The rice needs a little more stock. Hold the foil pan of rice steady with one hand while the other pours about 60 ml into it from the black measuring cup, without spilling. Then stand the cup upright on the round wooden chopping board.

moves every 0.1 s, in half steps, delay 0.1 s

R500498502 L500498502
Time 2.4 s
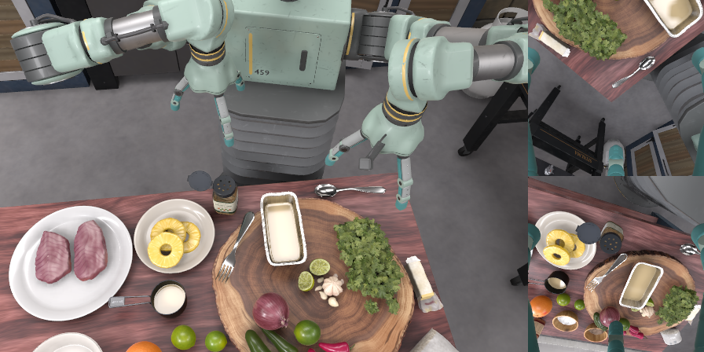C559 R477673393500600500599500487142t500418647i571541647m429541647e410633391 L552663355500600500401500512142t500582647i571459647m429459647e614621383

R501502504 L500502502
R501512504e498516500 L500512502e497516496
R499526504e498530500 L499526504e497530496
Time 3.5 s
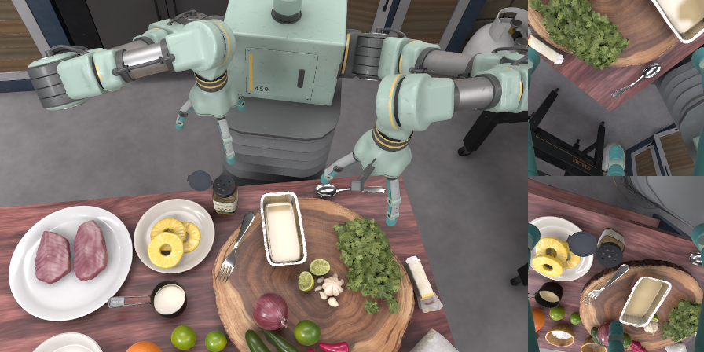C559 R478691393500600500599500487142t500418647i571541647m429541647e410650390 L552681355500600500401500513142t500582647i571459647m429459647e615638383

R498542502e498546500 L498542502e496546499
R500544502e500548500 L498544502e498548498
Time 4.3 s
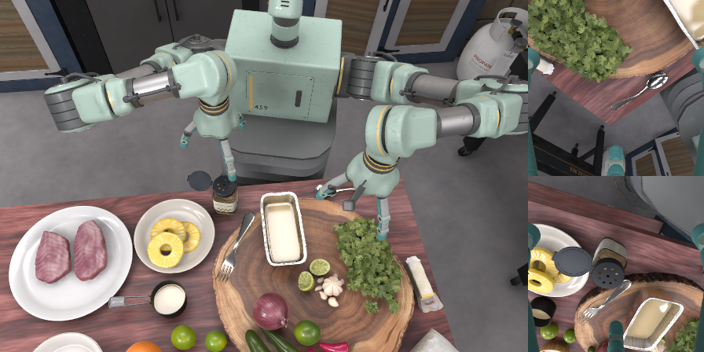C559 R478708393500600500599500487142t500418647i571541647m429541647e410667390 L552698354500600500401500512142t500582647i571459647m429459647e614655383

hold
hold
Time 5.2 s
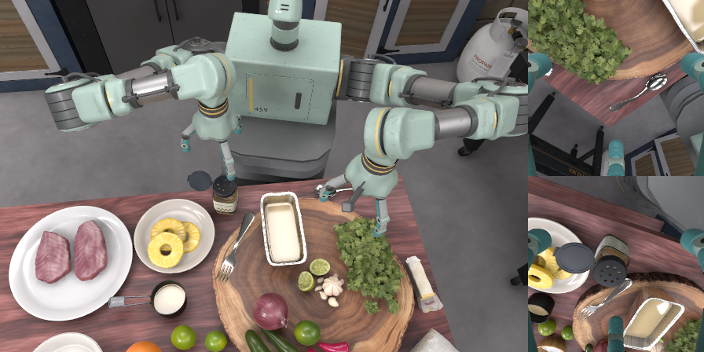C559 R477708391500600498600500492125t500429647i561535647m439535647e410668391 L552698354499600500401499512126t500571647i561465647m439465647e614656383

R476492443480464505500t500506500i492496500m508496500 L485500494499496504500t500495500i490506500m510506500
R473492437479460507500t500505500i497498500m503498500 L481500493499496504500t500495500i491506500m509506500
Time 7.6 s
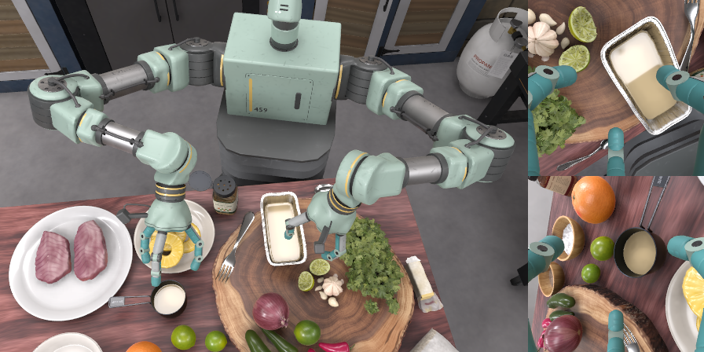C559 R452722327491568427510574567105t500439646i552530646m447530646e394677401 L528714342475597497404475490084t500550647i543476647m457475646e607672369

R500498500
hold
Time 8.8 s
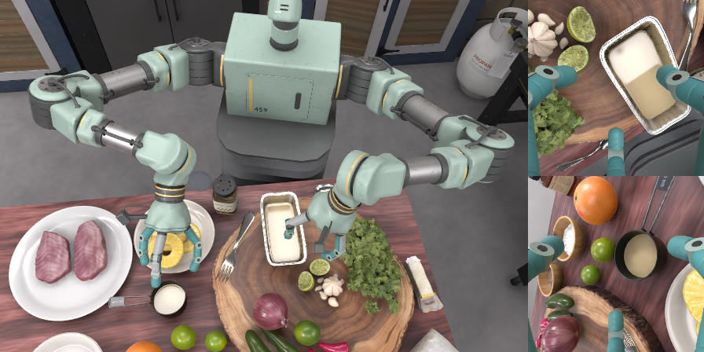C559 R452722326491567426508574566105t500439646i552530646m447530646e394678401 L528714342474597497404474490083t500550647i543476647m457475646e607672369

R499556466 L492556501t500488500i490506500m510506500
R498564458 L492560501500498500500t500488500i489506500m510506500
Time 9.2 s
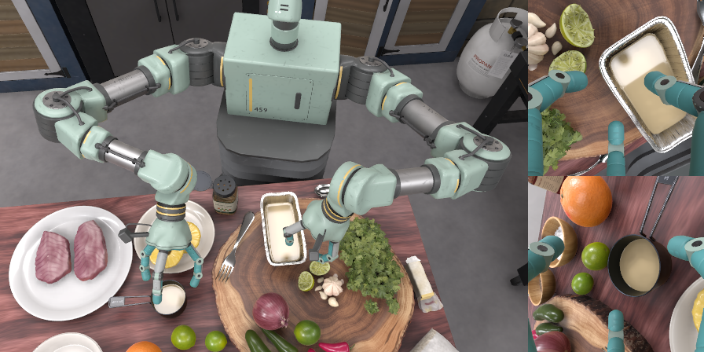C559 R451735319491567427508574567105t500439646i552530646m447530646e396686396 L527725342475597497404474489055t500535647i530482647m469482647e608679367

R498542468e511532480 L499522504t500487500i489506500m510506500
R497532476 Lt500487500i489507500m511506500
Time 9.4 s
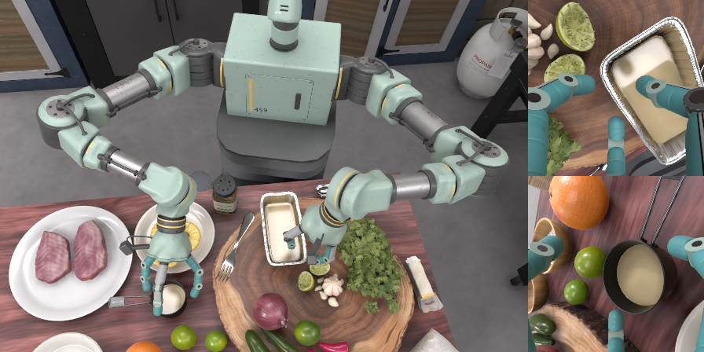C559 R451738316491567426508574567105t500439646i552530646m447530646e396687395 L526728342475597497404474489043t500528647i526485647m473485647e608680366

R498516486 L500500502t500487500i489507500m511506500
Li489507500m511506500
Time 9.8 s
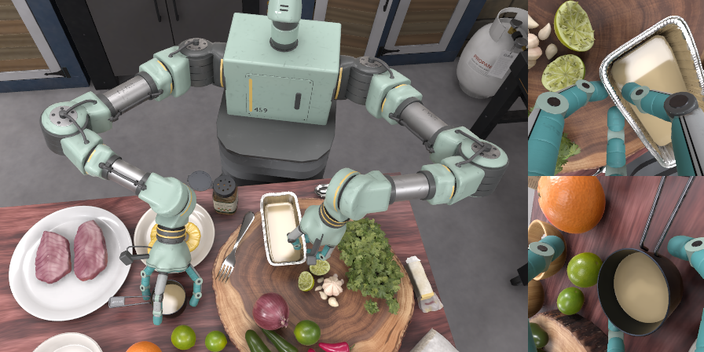C559 R450742313491567426508574566105t500439646i552530646m447530646e397690394 L526728342474597497404474489015t500515647i513493648m486492647e608681366

Lt500496499i496502498
Rt500505500i496497500m504498500 Lt500493497i493505496m505504497
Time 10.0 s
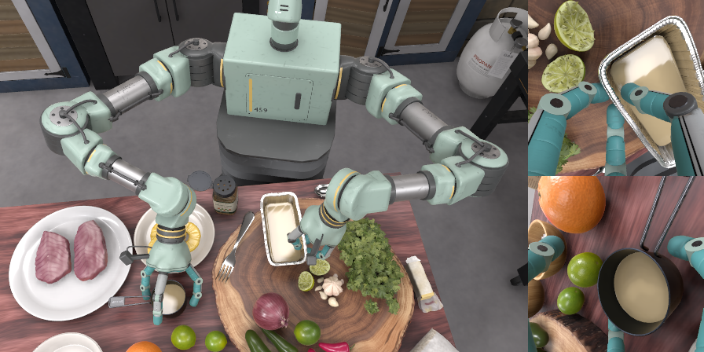C559 R450742313491567426508574566105t500439646i552530646m447530646e397690394 L526729342474597497404474489012t500514647i512493647m488492647e608681366

Rt500513500i489494500m511494500
Ri489494500m511494500 Li494505497m505504497
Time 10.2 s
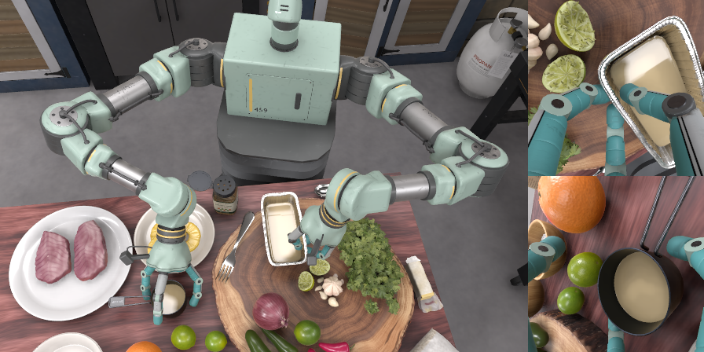C559 R451742313491567426508574566100t500442646i551529646m449529646e397690394 L526729342474597497404474489009t500513647i510493646m489493646e608681366

Ri490494500m510494500
Rt500503500i501500500m500499500
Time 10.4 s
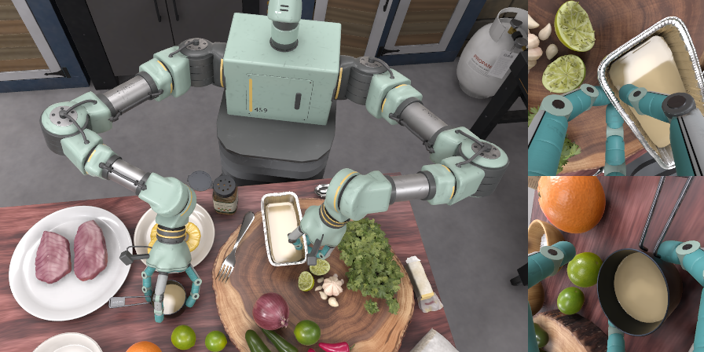C559 R450742313491567426508574566084t500451646i544526646m456525646e397690394 L526729342474597497404474489008t500512646i508493646m490493646e608681366

Rt500503500
Rt500502500i495497500m505498500
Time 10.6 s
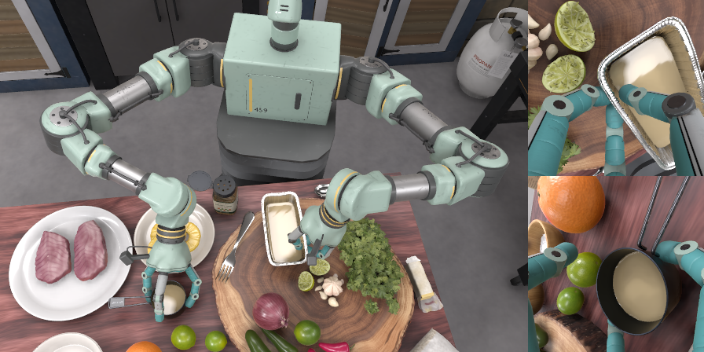C559 R450742313491567426508574566084t500453646i545526646m456525646e397690394 L526729342474597497404474489007t500512646i508494646m491493645e608681366

Rt500513498i478488497m520489497
Rt500526493i463479488m536480488
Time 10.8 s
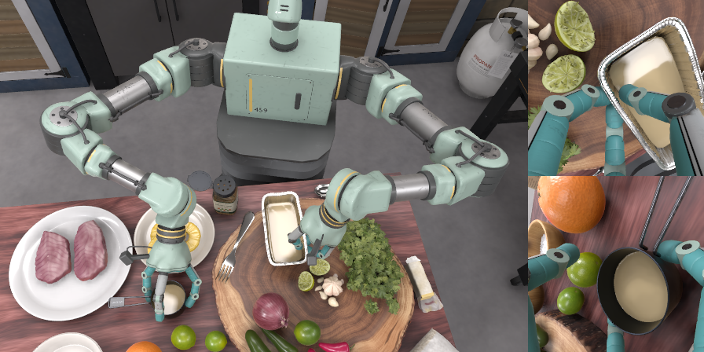C559 R450742313491567426508574566080t500454646i543525647m457524647e397690394 L526728342474597497404474489007t500512646i508494646m491493645e608681366

Rt500531490i457476481m543477481
Rt500489502i498503500m502503500
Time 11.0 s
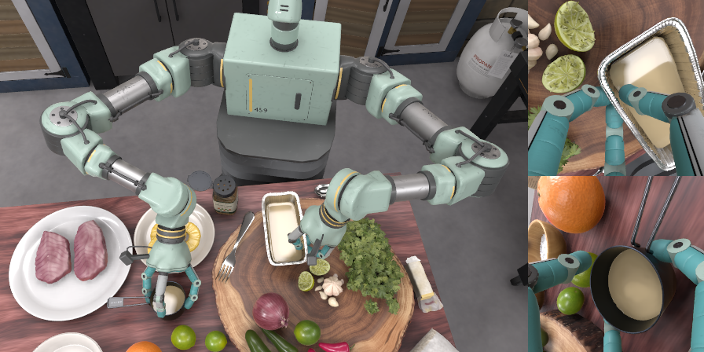C559 R450742313491567426508574566056t500477641i541512645m459512645e397690394 L526729342474597497404474489007t500512646i508494646m491493645e608681366

Ri497511501
Ri497514502m502512502
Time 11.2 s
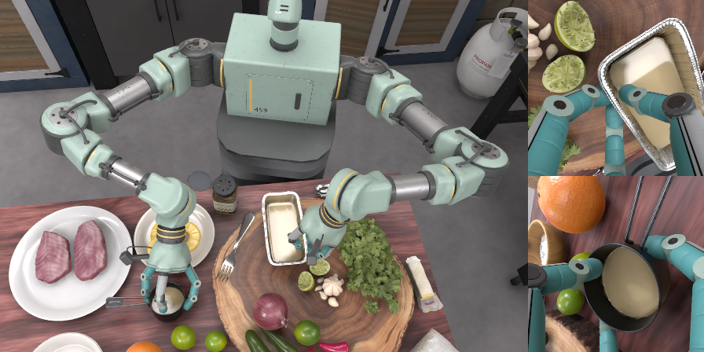C559 R450742313491567426508574566070t500463645i542519646m457518646e397690394 L526728342474597497404474489006t500512646i508494646m491493645e608681366

Rm504506500
Ri495503500m507505500
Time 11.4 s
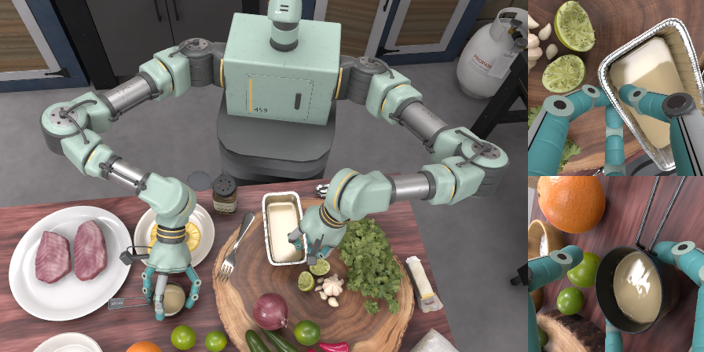C559 R450742313491567426508574566078t500456646i542525647m457523647e397690394 L526728342474597497404474489006t500512646i508494646m491493645e608681366

Ri494501499
Ri493499499m508502499
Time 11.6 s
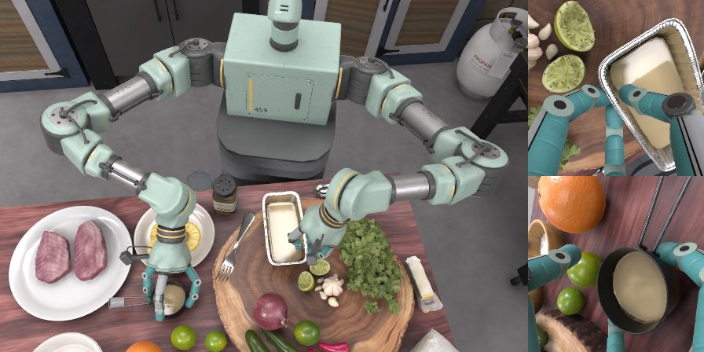C559 R450742313491567426508574566080t500455646i543527647m458525647e397690394 L526728342474597497404474489006t500512646i508494646m491493645e608681366

Ri492498499
R501496504i491496499m508499499
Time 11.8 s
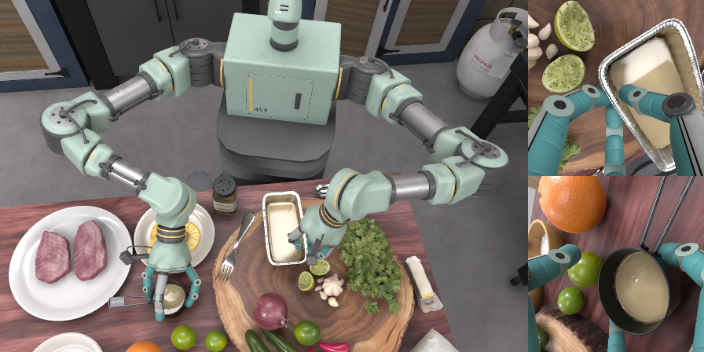C559 R451742313491567426508574566080t500455646i543527647m458526647e397690394 L526728342474597497404474489006t500512646i508494646m491493645e608681366

R503484506i490495499m509499499
R505470505m509498500
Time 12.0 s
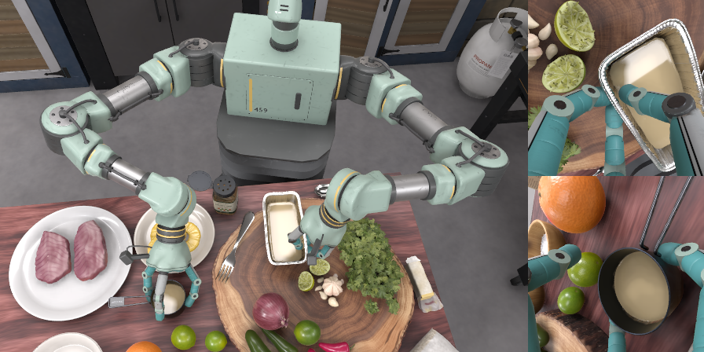C559 R450742313491567426509574566080t500455646i543527647m458526647e397690394 L526728342474597497404474489006t500512646i508494646m491493645e608681366

R507452507i489495499m510497500
R510442511i488495498m510496499
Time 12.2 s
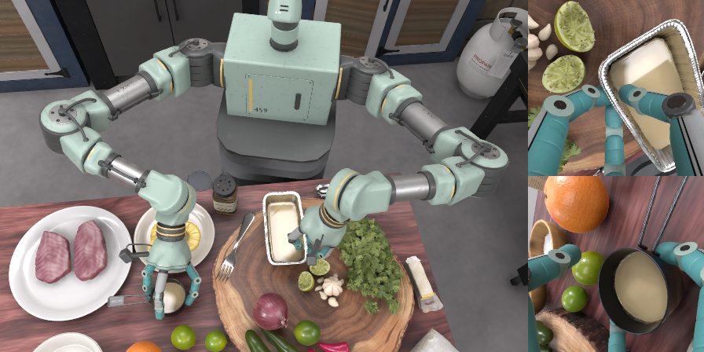C559 R451739313491567426509574566080t500455646i543526647m458527647e397689394 L526729342474597497404474489006t500512646i507494646m491493645e608681366

R512424514i487494498m511495499
R517408518m512495498
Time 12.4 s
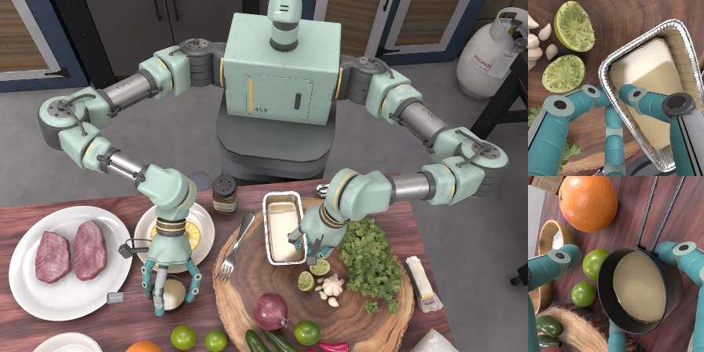C559 R452734314491567426508574566079t500455646i542524647m458526647e397686394 L526729342474597497404474489006t500512646i507494646m491493645e608681366

R526400527500502500500i487495498m513495498
R538406541500504500500i486496498m514495498e529430504
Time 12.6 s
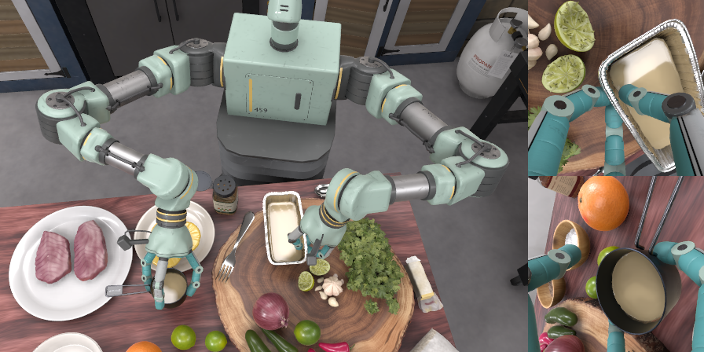C559 R454723316491567426509574566078t500455646i542523646m458524647e399679396 L526728342474597497404474489006t500512646i507494646m491493645e608681366

R554426557500508500500m514495498
R568450569500510502500i485496498m515495498
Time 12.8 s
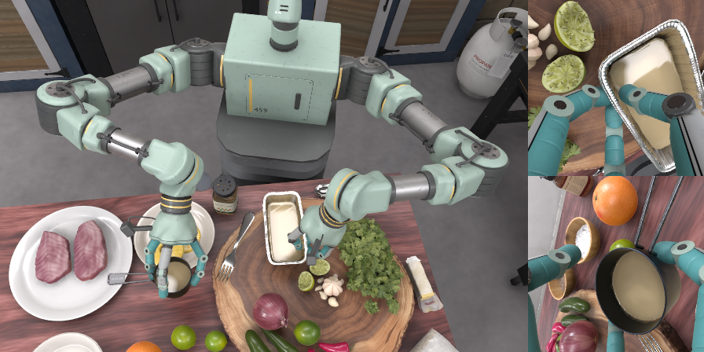C559 R457716320490567426510574566077t500455646i542522646m458524647e400675396 L526729342474597497404474489006t500512646i507494646m491493645e608681366

R577474576500512502500m515495498
R580490580500512500500i484496499m516495498
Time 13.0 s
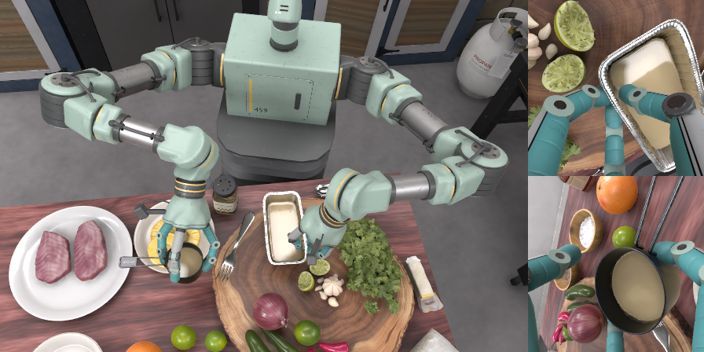C559 R464713326487567427511574566077t500455646i542522646m458523647e404669395 L526728342474597497404474489006t500512646i507494646m491493645e608681366

R580498582500512500500i484496498
R580502582500512500500i483497498m517495497
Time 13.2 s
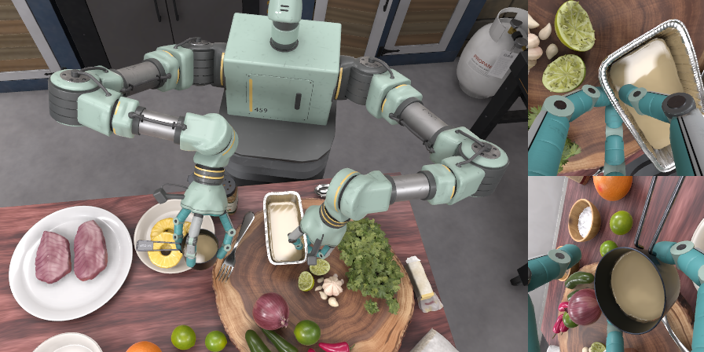C559 R471712334484567427514575565077t500455646i541522647m458523647e411664393 L526728342474597497404474489006t500512646i507494646m491493645e608681366

R580500582500512500500m518496497
R580502582500512500500i482497497
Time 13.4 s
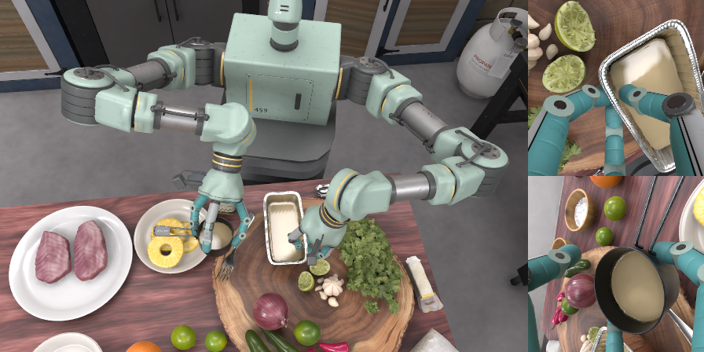C559 R480713343481566428517575564077t500455646i541522647m458522647e424658389 L526729342474597497404474489006t500512646i507494646m491492645e608681366

R580504582502512500500m519496497
R580506580502512500500i481497497m520496497
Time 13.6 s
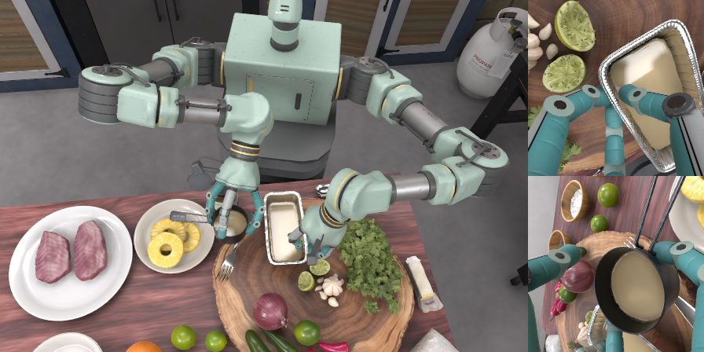C559 R486713349478566428519575563077t500455646i541522647m458522647e429656388 L527729342474597497404474489006t500512646i507494646m491492645e608681366

R575508578502510500500
R569508573500508500500i480497497m521496497
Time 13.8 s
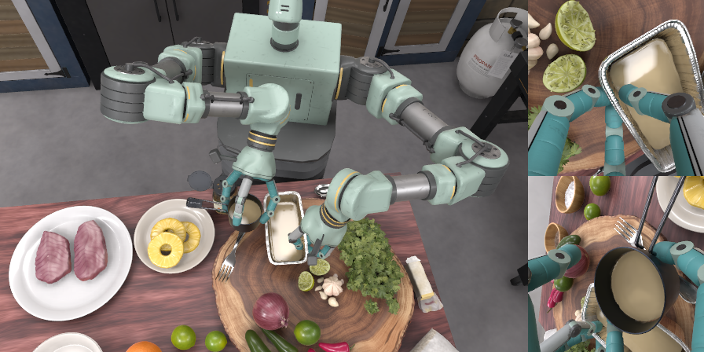C559 R494714356476567430522575563077t500455646i541522647m458522647e440653386 L527729342474597497404474489006t500512646i507494646m491492645e608681366

R555508559500506500500
R538504541m522496496
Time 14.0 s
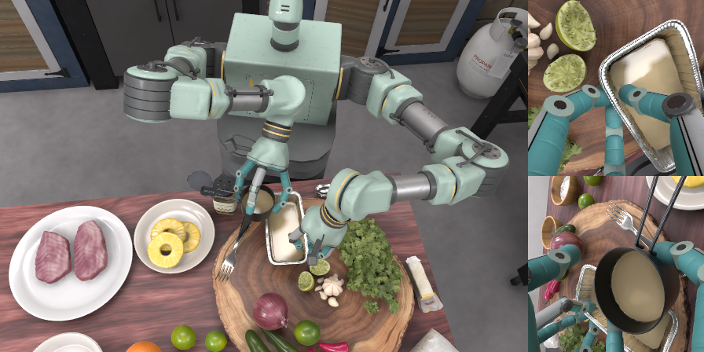C559 R501715364474566430523575562077t500455646i541523647m458522647e455651385 L527729342474597497404474489006t500512646i507494646m491492645e608681366

R519500524i479496496
Rm523496496
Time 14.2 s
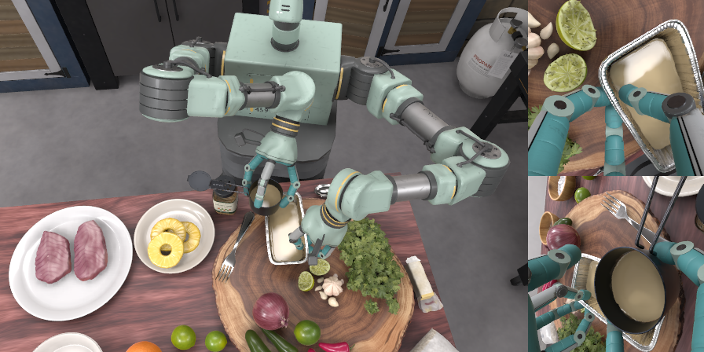C559 R504716366473566430524575562077t500455646i541523647m458522647e459650385 L527729342474597497404474489006t500512646i507494646m491493645e608681366

Ri478496496
Rm524496496
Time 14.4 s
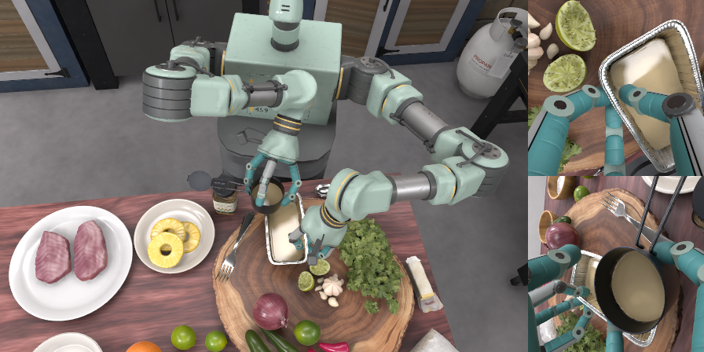C559 R504716366473567430524575562077t500455646i541523647m458522647e459650385 L527729342474597497404474489006t500512646i507494646m491492645e608681366

Ri477496495m524496495
Rm525496495
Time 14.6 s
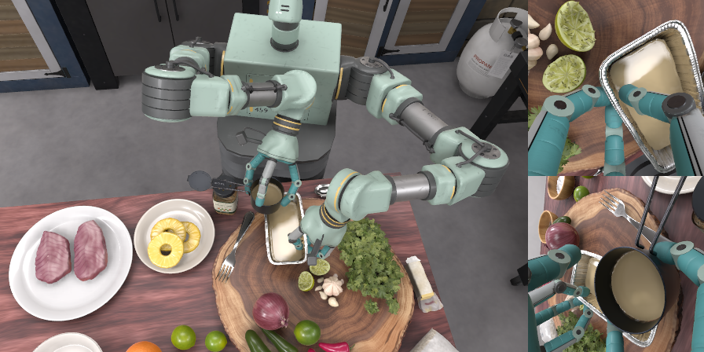C559 R504716366473567430524575562076t500455646i541523647m458522647e459650385 L527729342474597497404474489006t500512646i507494646m491492645e608681366

R500496502506496503500i476496495
R500494502511492507500m526496494
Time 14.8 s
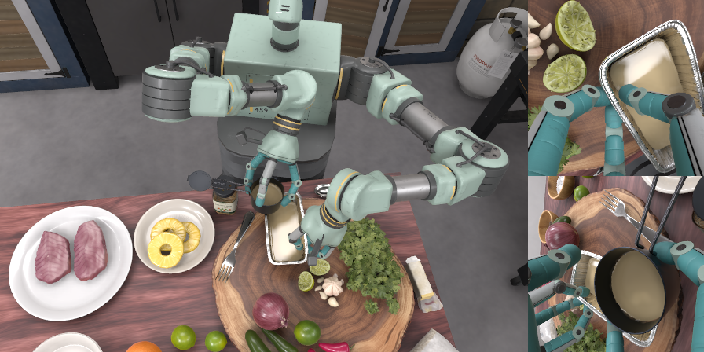C559 R504716366473567431523574563076t500455646i541522647m458522647e459650385 L527729342474597497404474489006t500512646i507494646m491492645e608681366

R500492500517484510500i475496495
R500492498520480513500m527496494
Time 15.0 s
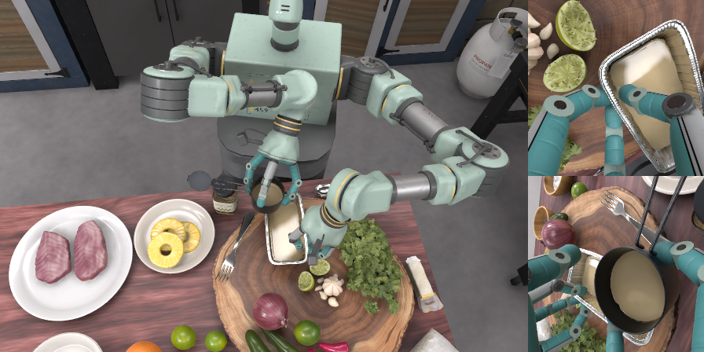C559 R504715366474569433519572566076t500455646i541523647m459522647e458650385 L527729342474597497404474489006t500512646i507494646m491492645e608681366

R501492496522476515500
R503494495521474517500i474496494m527496494
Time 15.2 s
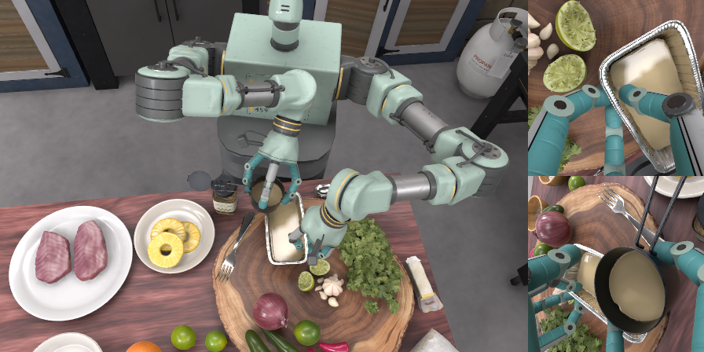C559 R504715366475573436511568572076t500455646i541523647m459522647e456651385 L527729342474597497404474489006t500512646i507494646m491492645e608681366

R503494495519474518500m528496494
R501494496519472518500i473496494
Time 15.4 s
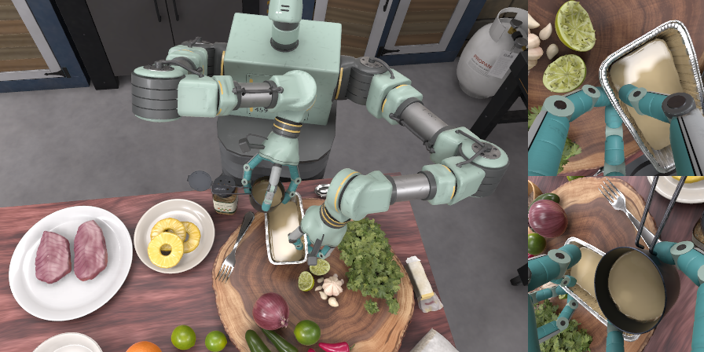C559 R505715365476575439501563577076t500455646i541523647m459522647e454651385 L527729342474597497404474489006t500512646i507494646m491492645e608681366

R501494494517472518500m529496493
R499494494515470520500
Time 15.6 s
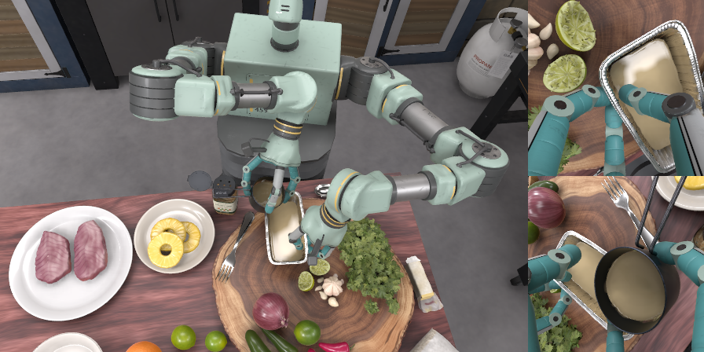C559 R505715365477578441490558581076t500455646i541523647m459522647e453650385 L527729342474597497404474489006t500512646i507494646m491492645e608681366

R499494494511470521500i472496493
R499494494509468521500m530496493
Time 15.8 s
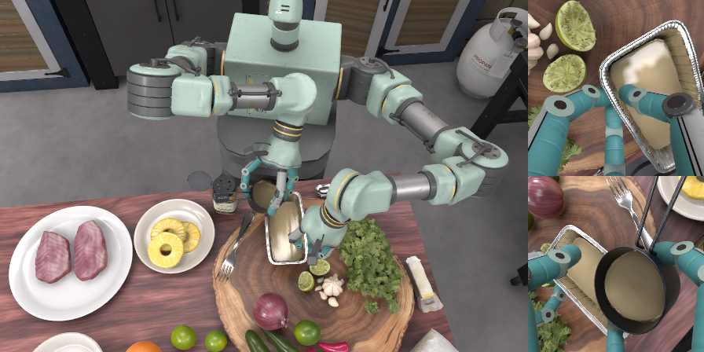C559 R505715364477579443479553582076t500455646i541523647m459523647e452650386 L527729342474597497404474489006t500512646i507494646m491492645e608681366

R501494496509472519500i471496493
R501496496506476517500m531496492
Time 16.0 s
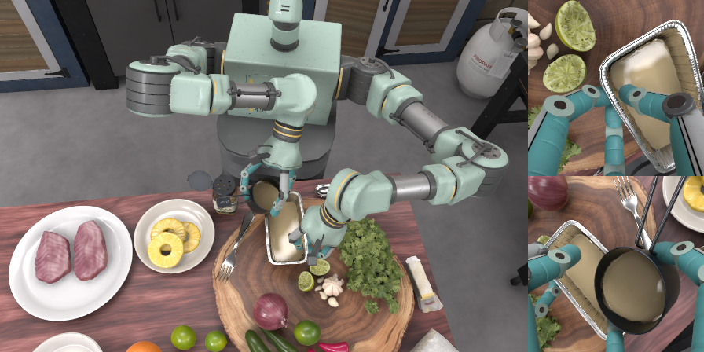C559 R506714363478579443467549580076t500455646i541523647m459523647e452649386 L527729342474597497404474489006t500512646i507494646m491492645e608681366

R501496496506478515500i470496493
R501498496504478516500m532496492
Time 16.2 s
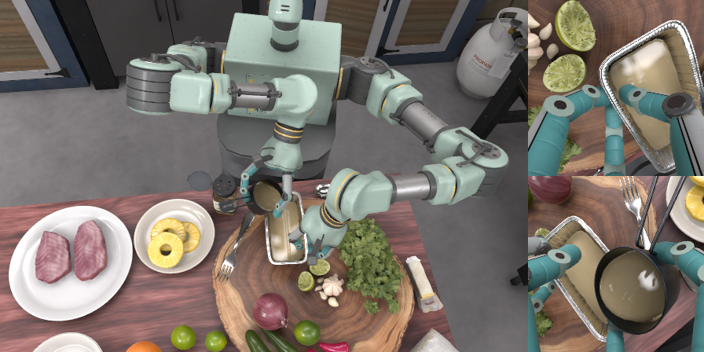C559 R506714362478579443456544578076t500455646i541523647m459523647e452648387 L527729342474597497404474489006t500512646i507494646m491492645e608681366

R500496498504480516500
R500498500502482516500i469496492
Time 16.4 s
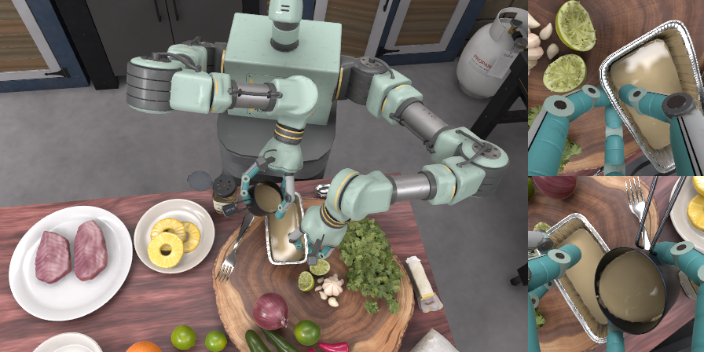C559 R506714361478579442449541576076t500455646i541523647m459523647e453647388 L527729342474597497404474489006t500512646i507494646m491492645e608681366

R502498500502482514500m533496492
R502498500502482514500
